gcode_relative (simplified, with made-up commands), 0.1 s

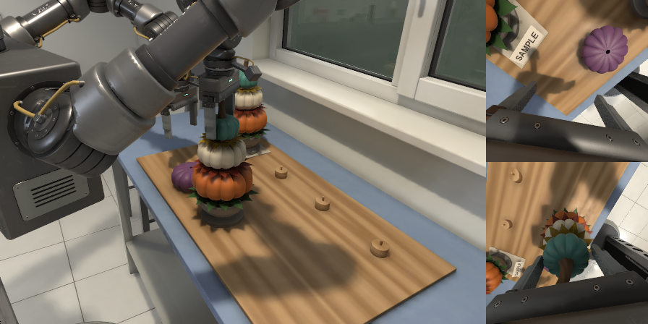R 407 -215 259, 0 0 -100, -93 -36 0, 89. L 506 56 144, 0 -1 -100, -98 -22 0, 110. Base. Camera -135 -777 583, 65 59 -47, 68 -74 2

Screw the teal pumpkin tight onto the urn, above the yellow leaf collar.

T1 G91 G1 X-0.3 Y0.2 Z0.3 A0.1 B0.0 C12.5 S88.9
